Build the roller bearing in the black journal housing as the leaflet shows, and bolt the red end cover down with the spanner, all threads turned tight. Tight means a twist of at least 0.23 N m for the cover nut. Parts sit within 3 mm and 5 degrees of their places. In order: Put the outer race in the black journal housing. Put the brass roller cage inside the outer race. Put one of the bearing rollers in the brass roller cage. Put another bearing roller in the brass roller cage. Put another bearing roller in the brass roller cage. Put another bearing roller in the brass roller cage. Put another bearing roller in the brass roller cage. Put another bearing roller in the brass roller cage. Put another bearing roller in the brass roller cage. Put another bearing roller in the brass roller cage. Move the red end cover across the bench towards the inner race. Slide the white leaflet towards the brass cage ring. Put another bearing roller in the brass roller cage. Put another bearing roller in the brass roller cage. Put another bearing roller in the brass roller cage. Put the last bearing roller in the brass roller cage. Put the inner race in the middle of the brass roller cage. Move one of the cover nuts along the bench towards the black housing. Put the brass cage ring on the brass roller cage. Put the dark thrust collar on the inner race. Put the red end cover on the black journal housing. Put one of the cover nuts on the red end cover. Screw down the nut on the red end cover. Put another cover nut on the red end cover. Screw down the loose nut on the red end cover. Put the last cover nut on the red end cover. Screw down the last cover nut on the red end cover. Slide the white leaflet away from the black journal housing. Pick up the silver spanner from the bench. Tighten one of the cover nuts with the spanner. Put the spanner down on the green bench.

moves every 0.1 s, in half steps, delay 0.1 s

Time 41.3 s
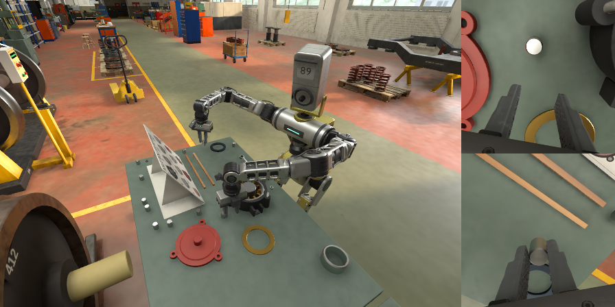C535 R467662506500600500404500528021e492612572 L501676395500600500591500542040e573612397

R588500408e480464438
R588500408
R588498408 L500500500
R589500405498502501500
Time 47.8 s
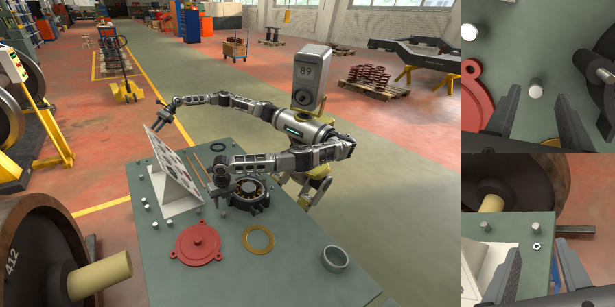C535 R388650526440557444432500573040e491620573 L491676407500600500591500541040e563616408

hold
hold
R505502497503498501500 L501504497
R512508496509492500500 L502510495
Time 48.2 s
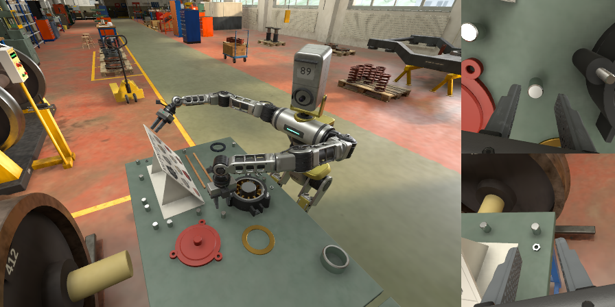C535 R388650525440558444432499573040e491620573 L491677407500600500591500541040e563616408

R531522495522480500500 L503524492
R550536492535466498500 L504534491
R563546492546456494500 L504540494501500497500
R573552489555452490500 L501538497
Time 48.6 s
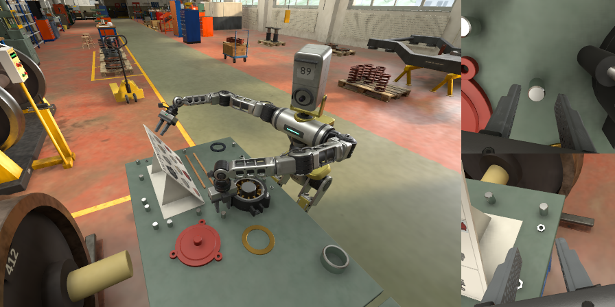C535 R398657524454572448417485553040e492620574 L492683405501600500591499541040e563619407

R579554491557452484500 L500526500500500500500
R579552496558454477500 L499514498
R578552498558456473500
R575548497554460470500 L500502500500500500478
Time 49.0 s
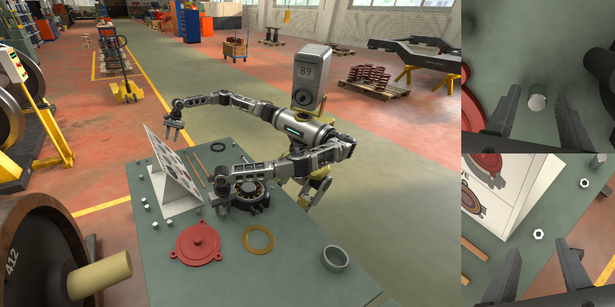C535 R415669523481595474402484513040e490617569 L492687405501600500591499541040e563622407

R563540499546470472500e483482453
R547528500536480479500 L500500500
R527514500520490487500
R511508499508496494500
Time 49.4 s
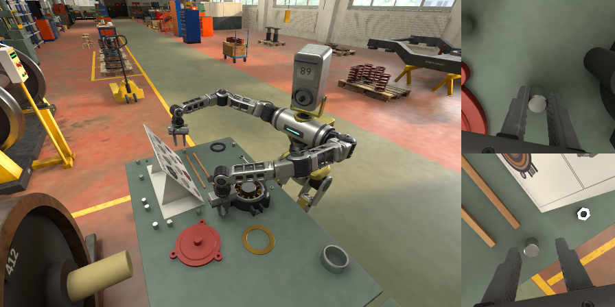C535 R426675523499600499400499493040e487614562 L492687405501600500591499541021e563622407

hold
R500500500 L500498500
L500492500
L500478500
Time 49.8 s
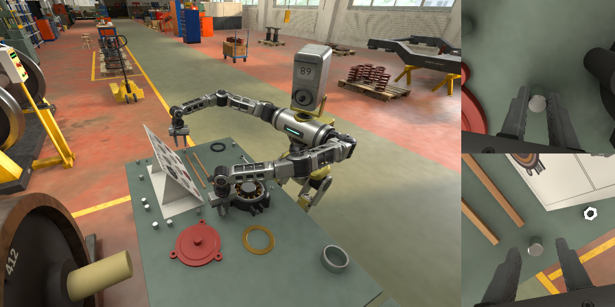C535 R426676523500600500400500493040e487615561 L492687405501600500591499541021e563621407

L500448500
L500418500500498500500
L507408505500496500500
L517414511500490500500e519444493
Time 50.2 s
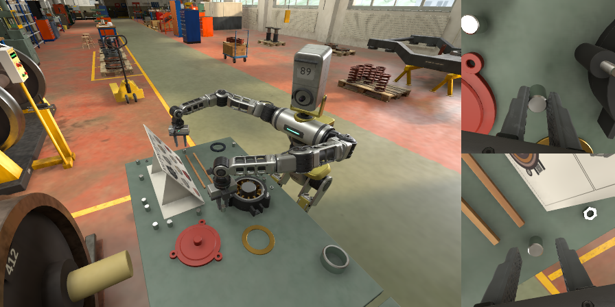C535 R426676523500600499400500493040e487615561 L492671405500600500591500542021e564614407

L540440522500476500500e540438473
L566468536500462500500
L585488548502452499500
L596496556502444499500
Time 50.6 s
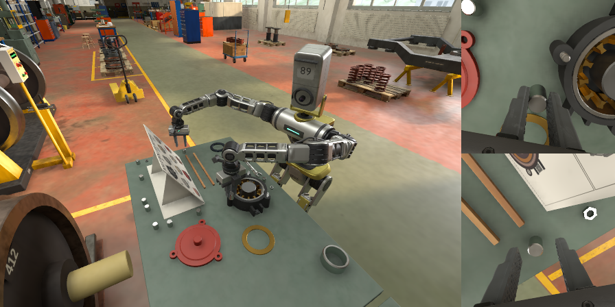C535 R426676523500600499400500493040e487614561 L505663413500600500577500564021e576601399

L603500562501440497500
L606500562501438497500
L593502554502446499500e553458489
L573506541502456499500
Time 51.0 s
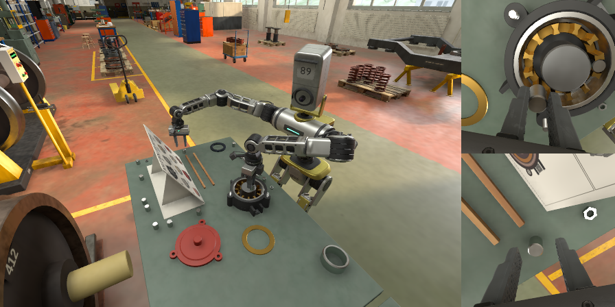C535 R426676523500600499400500493040e487614561 L527663426500600500542500591021e590591394

L545518526501472497500
L520534512499488498500
L506536504
L501526502
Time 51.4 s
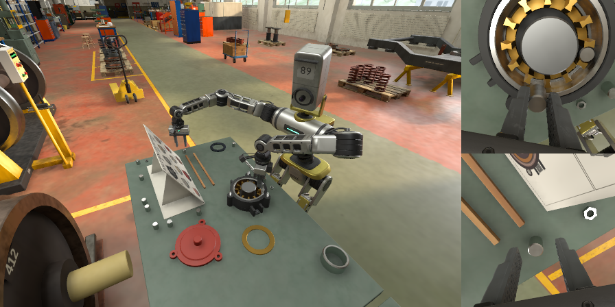C535 R426676523500600499400500493040e487614561 L533669429501600500530500596021e591591393

L500514500
L500506500
hold
hold
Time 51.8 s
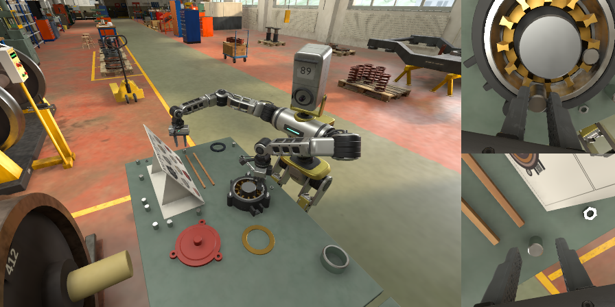C535 R426676523500600499400500493040e487614561 L534671429501600500530500595021e591591393

R503504505 L498504501
R505510511 L498510501501500502500
R506524517 L500516500
R507534519 L500520500
R506540512502500499500 L500524500
